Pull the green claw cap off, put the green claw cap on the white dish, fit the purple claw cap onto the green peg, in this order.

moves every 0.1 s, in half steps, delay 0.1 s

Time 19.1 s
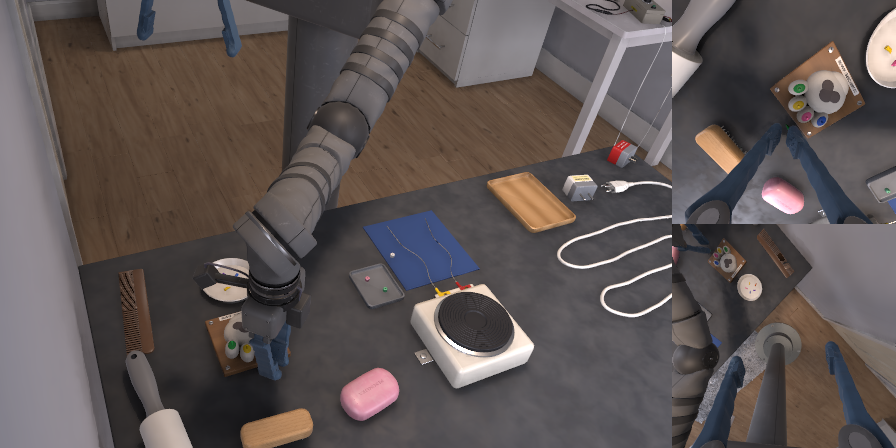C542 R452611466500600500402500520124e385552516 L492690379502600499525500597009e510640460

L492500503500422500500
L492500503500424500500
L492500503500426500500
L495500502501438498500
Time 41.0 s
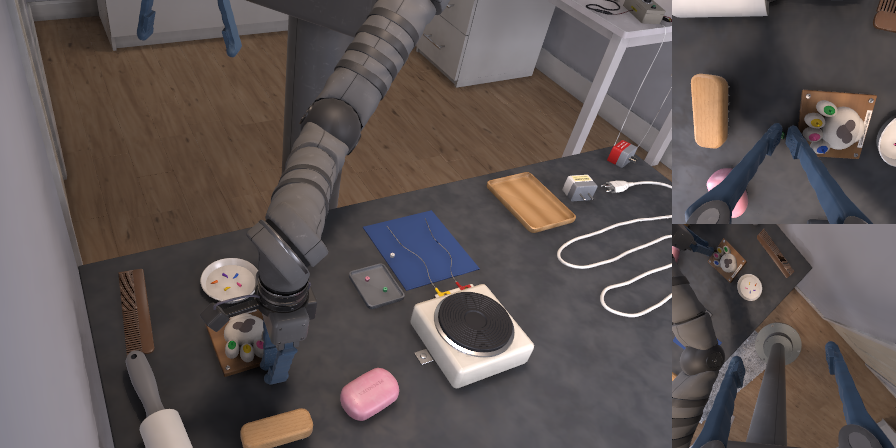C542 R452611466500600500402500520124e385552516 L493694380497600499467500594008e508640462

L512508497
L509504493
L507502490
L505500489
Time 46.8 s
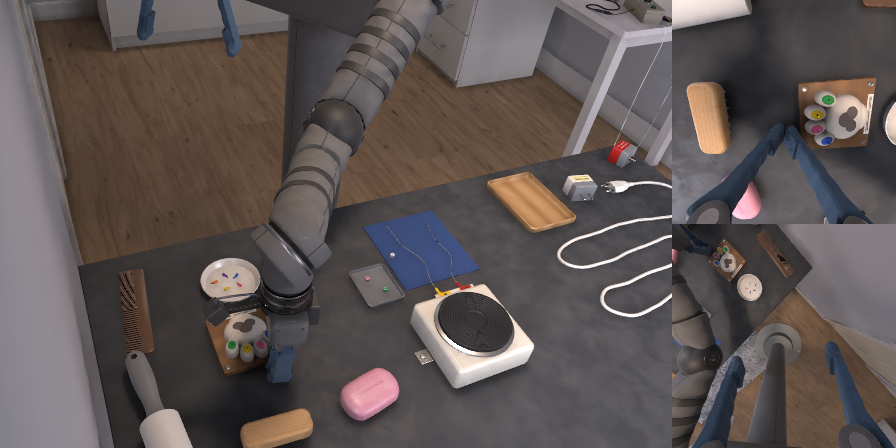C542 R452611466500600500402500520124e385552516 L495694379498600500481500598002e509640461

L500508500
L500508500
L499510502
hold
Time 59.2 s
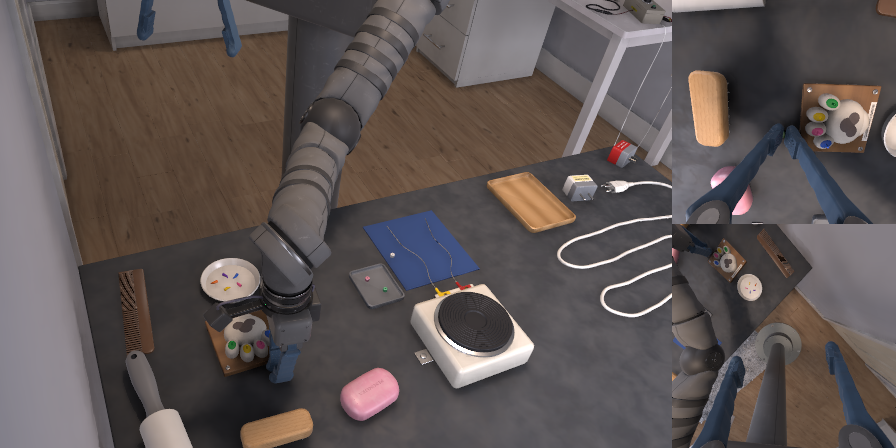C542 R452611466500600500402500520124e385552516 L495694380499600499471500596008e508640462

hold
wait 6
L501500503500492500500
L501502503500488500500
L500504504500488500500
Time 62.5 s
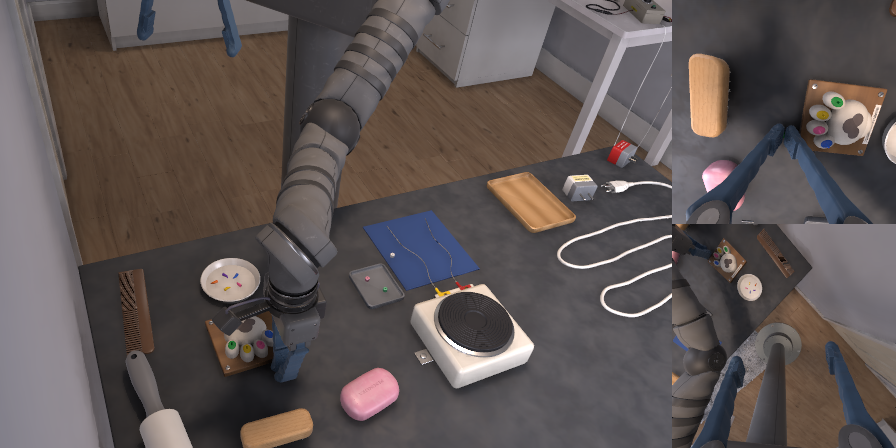C542 R452611466500600500402500520124e385552516 L498695381498600499460500592002e508642464

L526500509500468500500
L528500510500462500500
L528500512500462500500e507512509
L520500509500472500500
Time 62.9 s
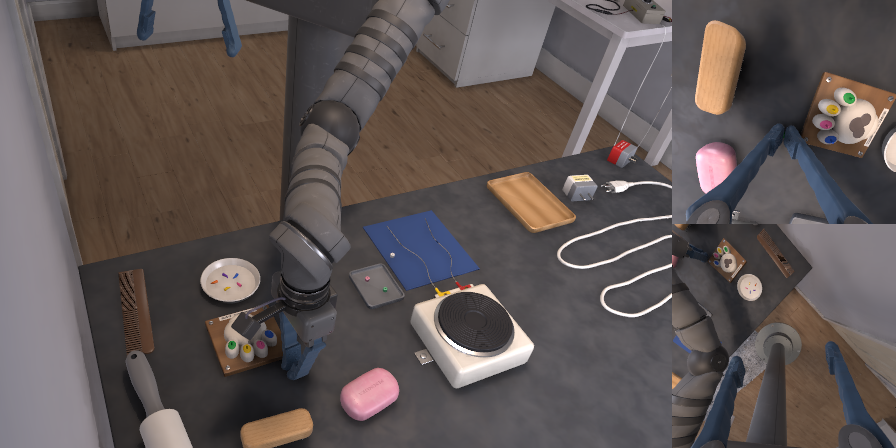C542 R452611466500600500402500520124e385552516 L502695383498600499441500581002e508644466

hold
hold
hold
hold
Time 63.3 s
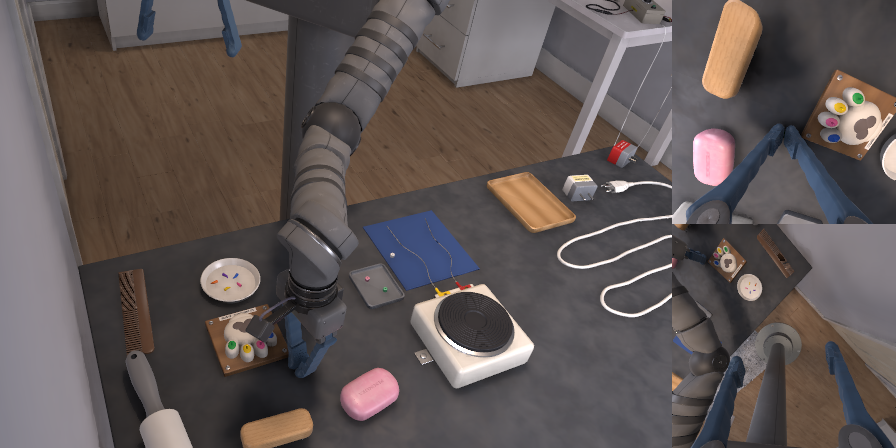C542 R452611466500600500402500520124e385552516 L503695383499600498438500578002e509645466

L504500502500490500500
L508498506500482500500
L513498510500470500500
L513500515500464500500
L513500516500458500500
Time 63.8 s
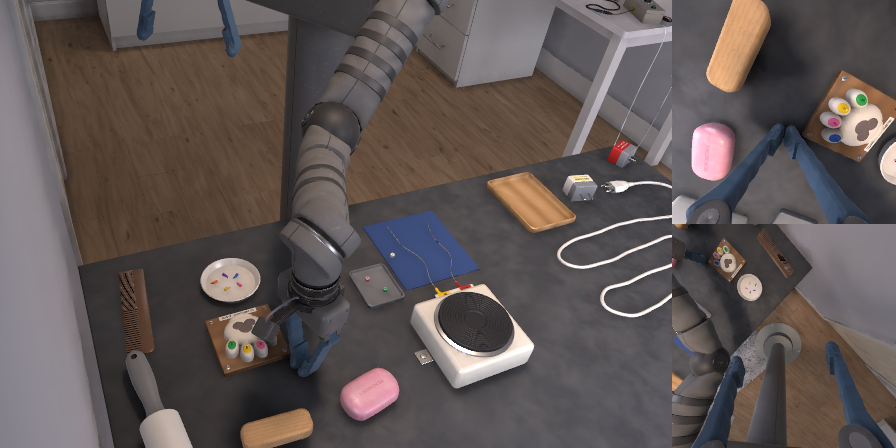C542 R452611466500600500402500520124e385552516 L505695384499600498430500571002e508645468

L511500520502456501500
L508498521502454501500
L506500520501454498500
L504500521501454498500
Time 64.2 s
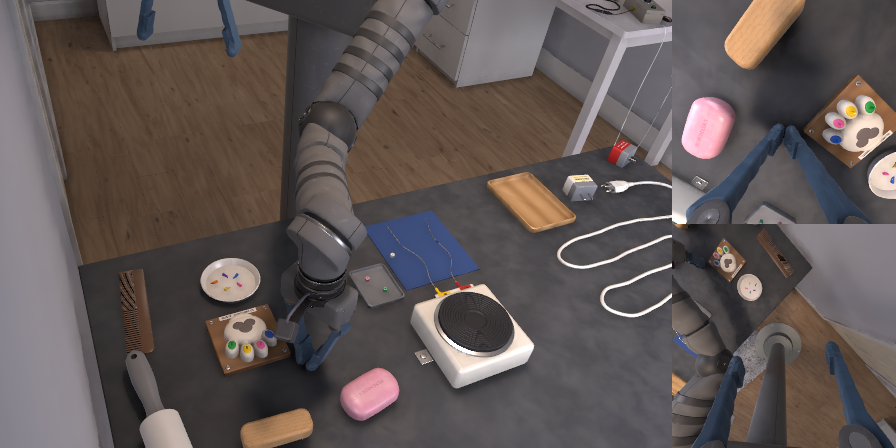C542 R452611466500600500402500520124e385552516 L506695387499600498415500552002e506646471

L501500522501452498500
L501500522500452500500e492508518
L499500522500454500500e495508517
L499500523500468500500e500512520
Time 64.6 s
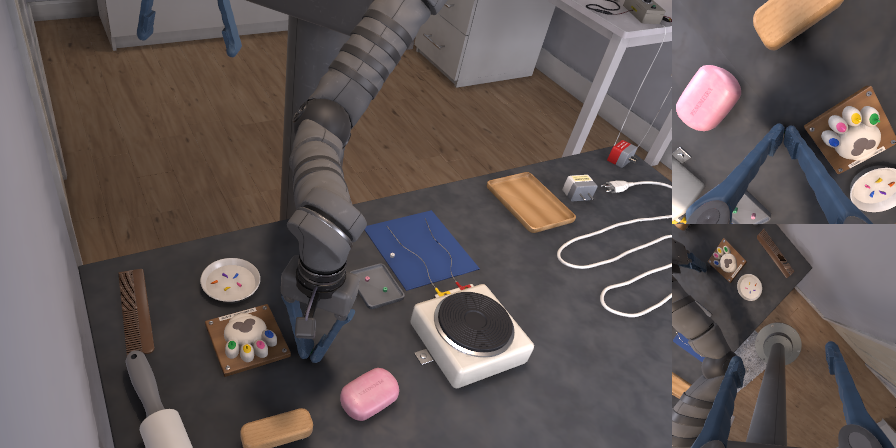C542 R452611466500600500402500520124e385552516 L507695391500600498404500528002e505647474

L496500524e502514520
L498500521e504512515
hold
hold
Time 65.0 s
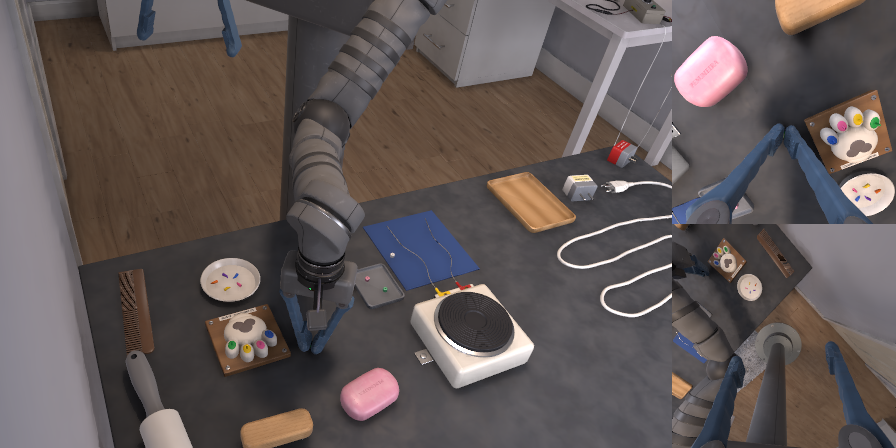C542 R452611466500600500402500520124e385552516 L506695394500600498402500518002e505649477

hold
hold
hold
Le515508496
Le531516494
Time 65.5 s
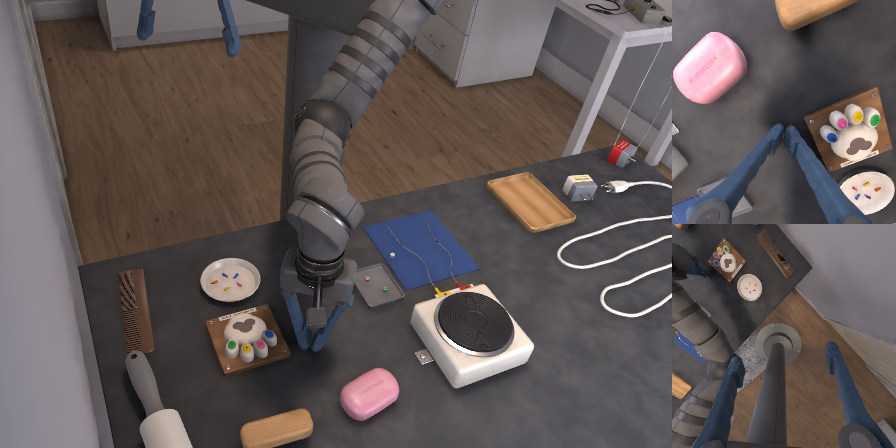C542 R452611466500600500402500520124e385552516 L506695395500600498402500518002e505650477

Le543522492
L498500504499502502500
L495498511497508503500
L491496520492516503500e507520529
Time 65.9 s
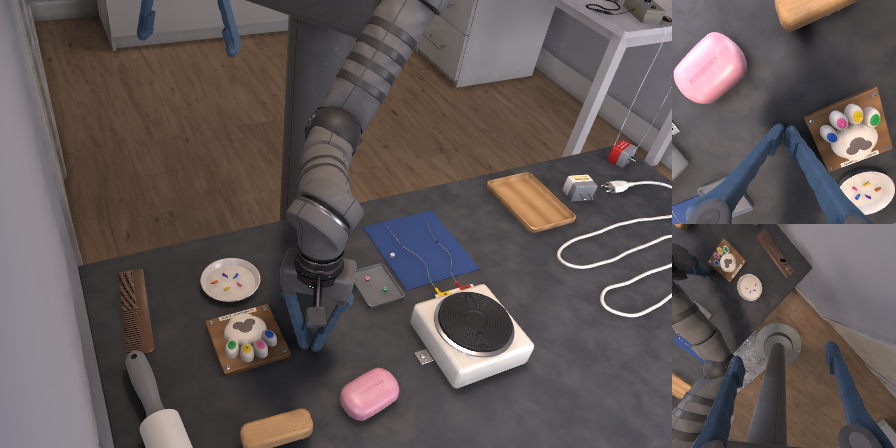C542 R452611466500600500402500520124e385552516 L506695395500600498402500519002e510653477

L488492528488524503500e502524545
L486492537485532504500e518536554
L482488547482538505500e542548560
L478488551482542507500e563554560
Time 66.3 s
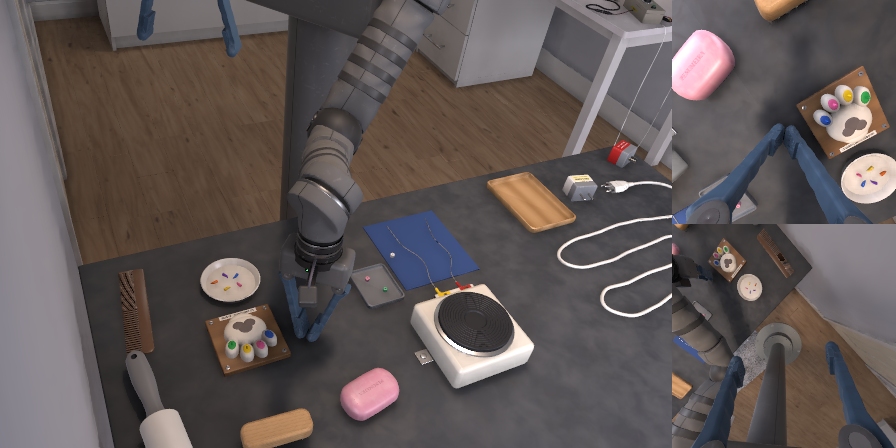C542 R452611466500600500402500520124e385552516 L504693400497599490406500534002e513658485

L476486555481544509500e569552558
L472486555482546512500e572546555
L471486557483546514500e559538556
L469484556483546514500e543528556
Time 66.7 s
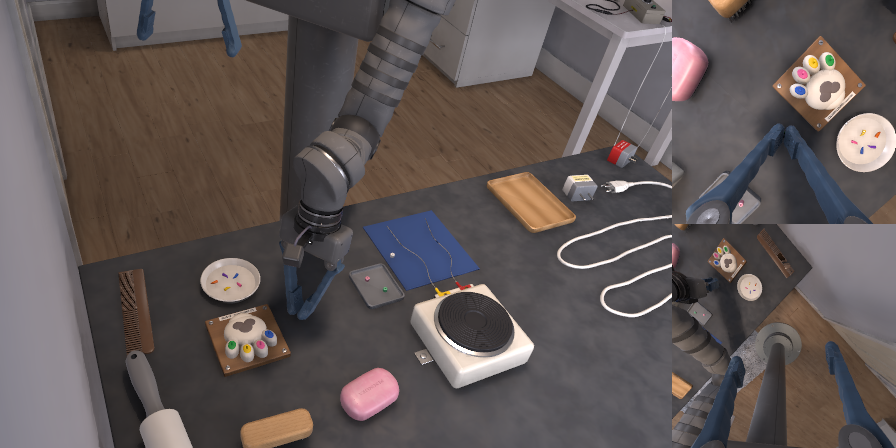C542 R452611466500600500402500520124e385552516 L500691409488597481417501556001e523666494

L467484556485546515500
L464482552484546517500
L462480551486546518500
L455480548486544518500e514510543
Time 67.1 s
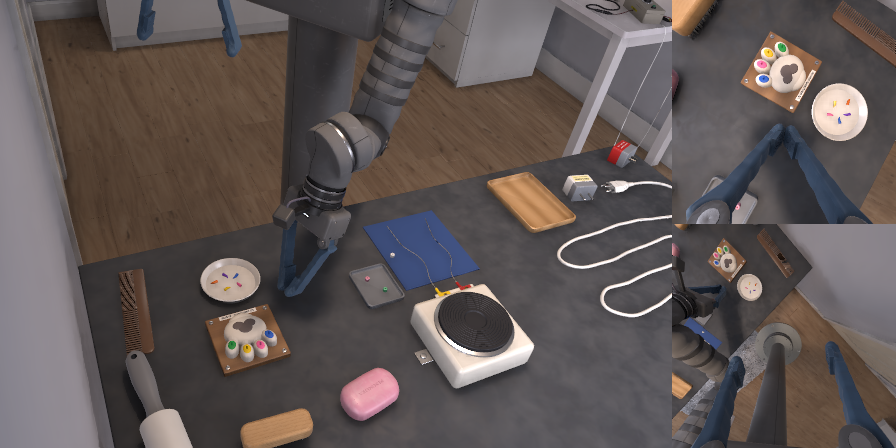C542 R452611466500600500402500520124e385552516 L494688418474594477434500575000e527669503

L450482544488544519500e529512528
L437486536489544519500e523508517
L427490527489542519500e507502509
L423492517493536517500e495498502
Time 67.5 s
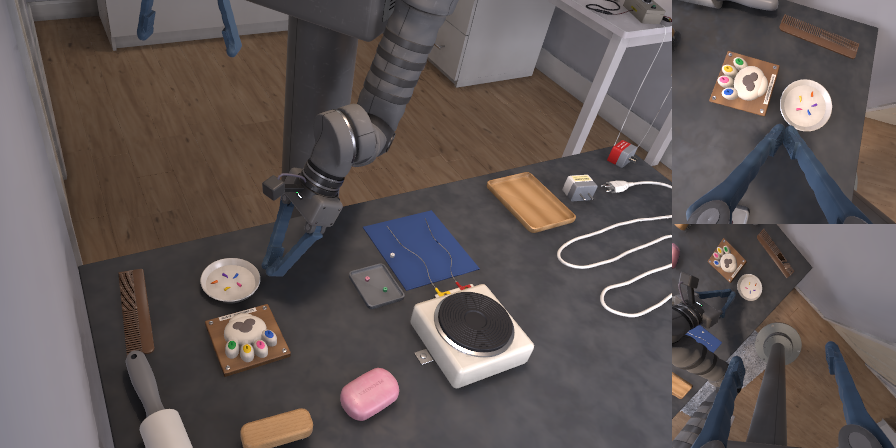C542 R452611466500600500402500520124e385552516 L485686424460589479454500589000e530670507

L432496510494528513500e490498498
L453500503496518509506e491498496
hold
L489504500
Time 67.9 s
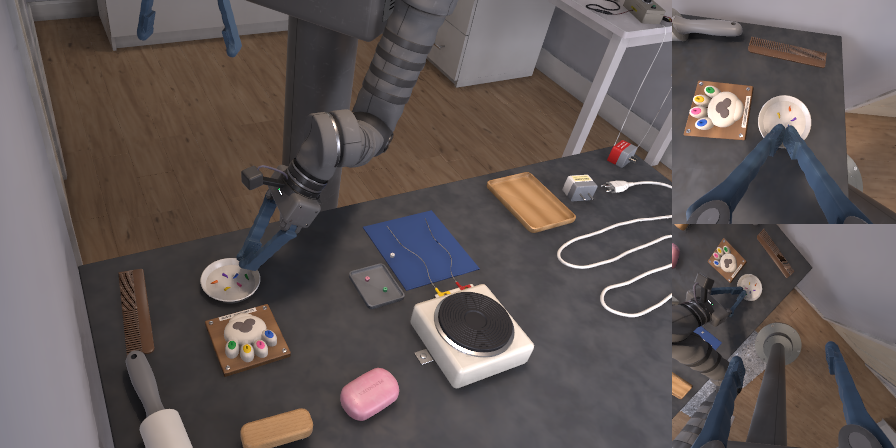C542 R452611466500600500402500520124e385552516 L476685425452586482465500594000e529670507

hold
hold
L500500500
hold
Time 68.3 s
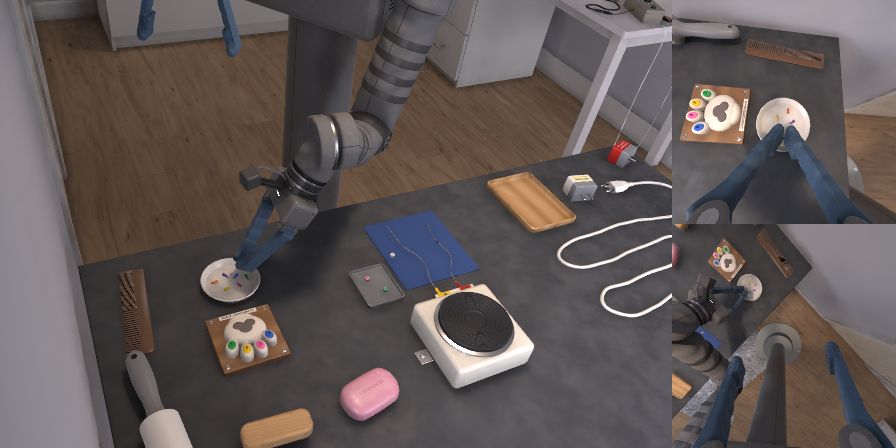C542 R452611466500600500402500520124e385552516 L476686425452586482465500594002e528670507

hold
L495500502502510494507
L491500505504520486500
L484502506506536476500
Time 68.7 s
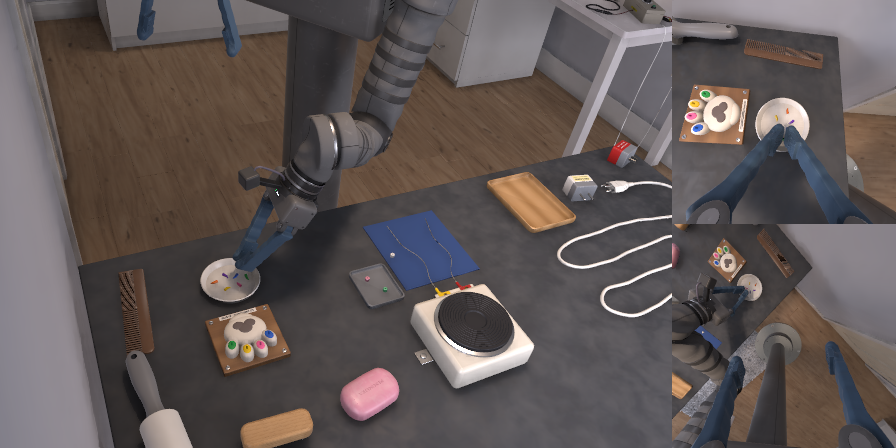C542 R452611466500600500402500520124e385552516 L475686425453587484469501595002e530670504

L481502509507546468500
L479504508506554461500
L481504509505556459500
L483506510501558457500e535446365
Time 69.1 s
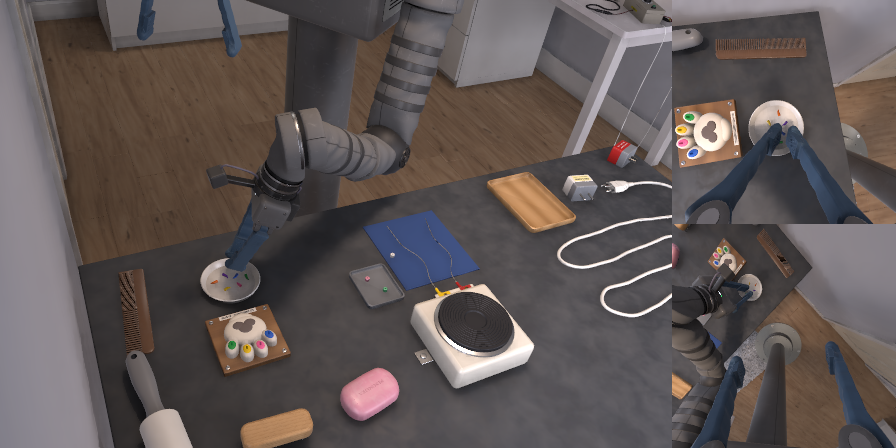C542 R452611466500600500402500520124e385552516 L471686427471596499500501600008e537666485

L483508508499558458500e521442376
L483512508495556461500e506442396
L482514505493554462500
L485514504492546468500
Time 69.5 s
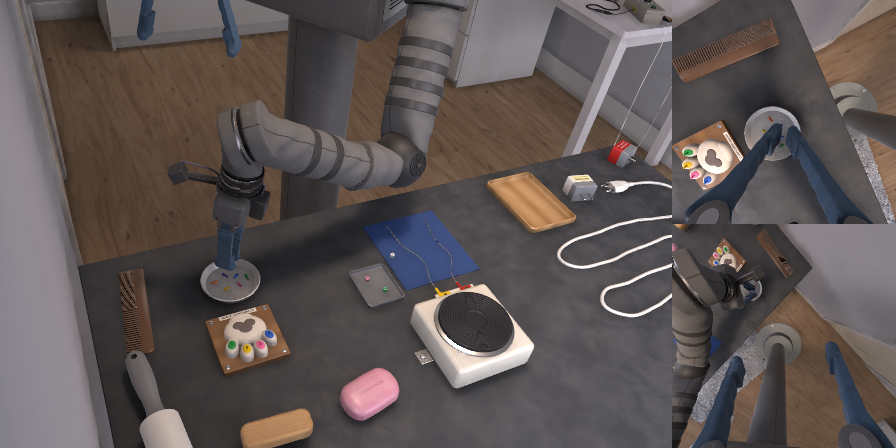C542 R452611466500600500402500520124e385552516 L469688428491600502527501596008e539657467

L488510502493536477500
L496506500495522487500
hold
hold
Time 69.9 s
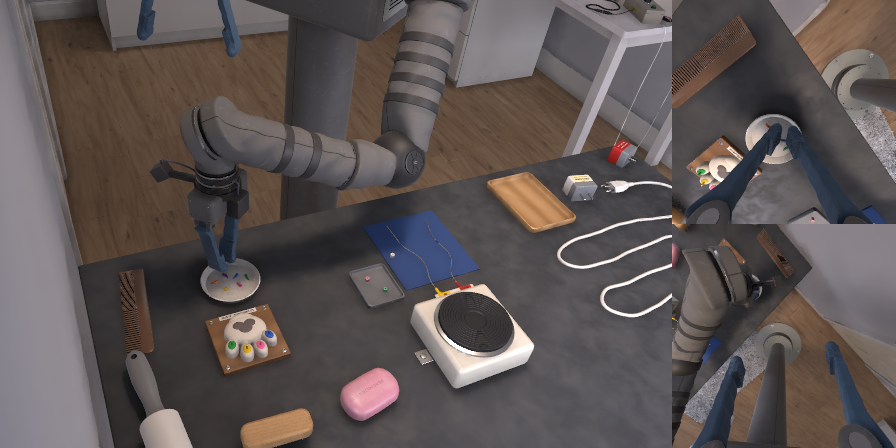C542 R452611466500600500402500520124e385552516 L468689428502600499542500591008e538653462

hold
hold
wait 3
L502514496
L504526491500502500500
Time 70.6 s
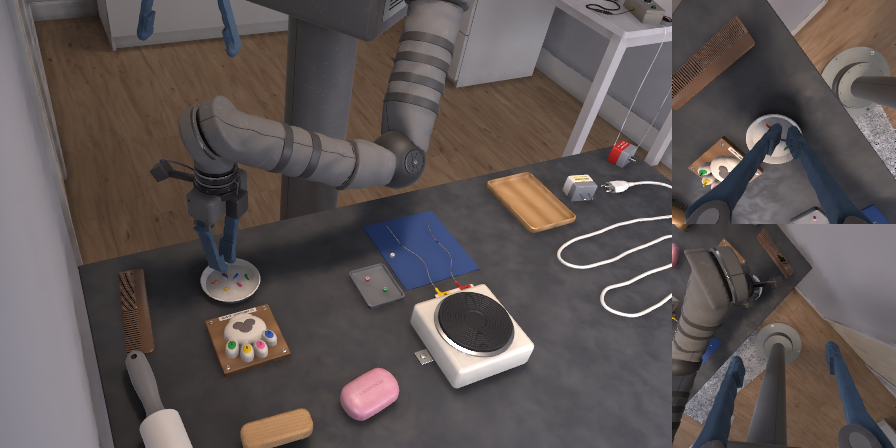C542 R452611466500600500402500520124e385552516 L468689428502600499543500590008e537653462

L504530491
L502524494
L501518498
L501514498
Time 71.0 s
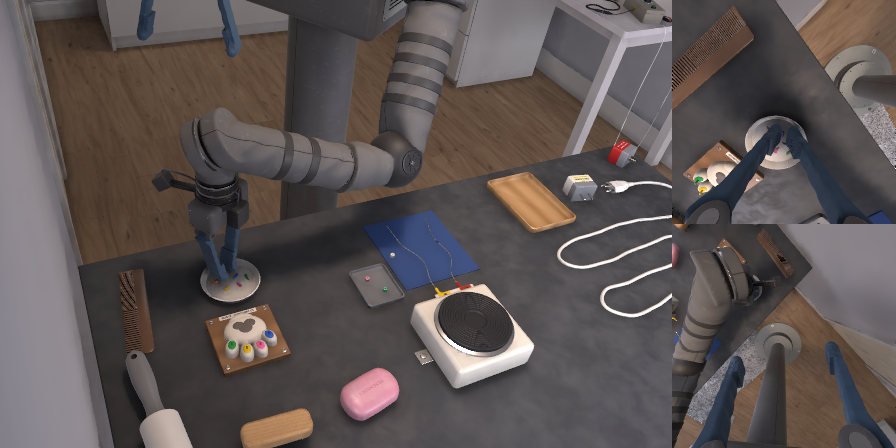C542 R452611466500600500402500520124e385552516 L468694427502600499544500590008e537655465

L500510500
hold
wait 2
L500506500501500498497
hold
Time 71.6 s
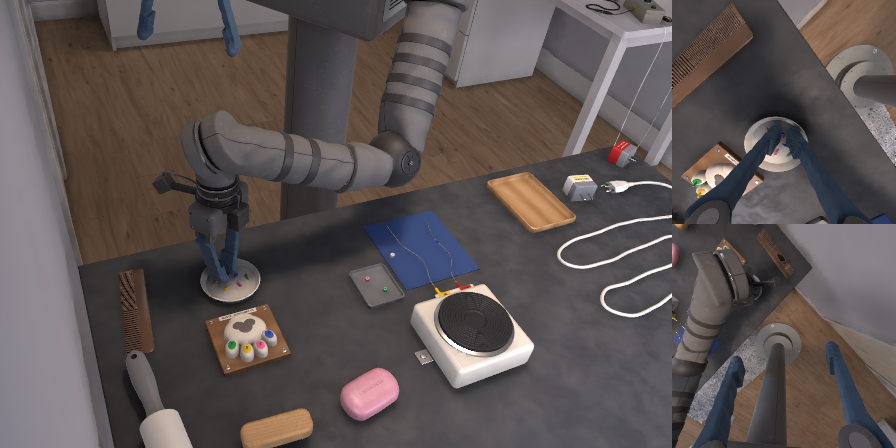C542 R452611466500600500402500520124e385552516 L468694427502600499544500590008e536655465

hold
L500506500500500500500
hold
hold
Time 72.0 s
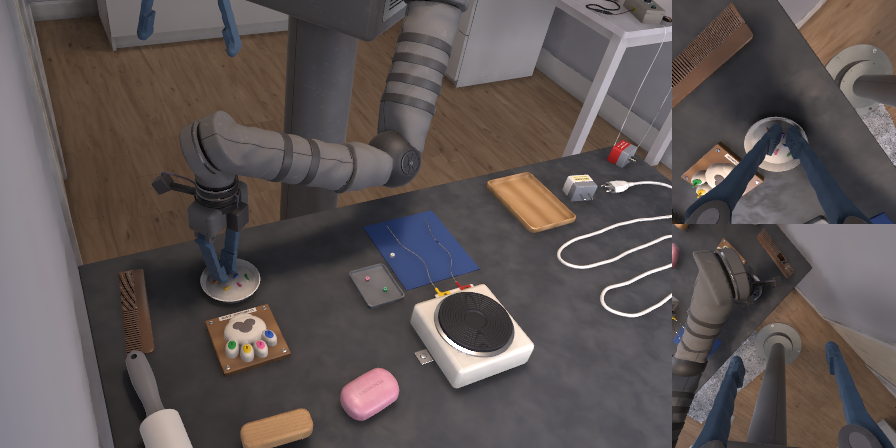C542 R452611466500600500402500520124e385552516 L468694427502600499544500590002e536655465

hold
hold
L502504501
L502502501
